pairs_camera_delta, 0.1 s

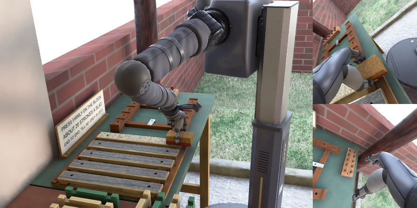R 133 -293 1701, 5 92 39, -83 -18 52, 96, tips 15 -12 123, 21 106 124, 4 106 125, -13 107 122, -28 104 102. L 91 125 1346, 4 92 40, -30 39 -87, 48, tips 14 -14 124, 23 -77 125, 6 -77 125, -10 -43 56, -22 -42 51. Base. Camera 691, -5 -92 -39

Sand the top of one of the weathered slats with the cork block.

R: position x=-1 y=+0 z=+0 | L: position x=-38 y=+3 z=+13 rotation rx=-0.3 ry=+0.2 rz=-0.4 grip=-15 thumb thumb_x=+7 thumb_y=-44 thumb_z=-15 index index_x=-2 index_y=+22 index_z=-5 middle middle_x=-1 middle_y=+22 middle_z=-7 ring ring_x=+0 ring_y=+1 ring_z=+0 little little_x=+0 little_y=+0 little_z=+0
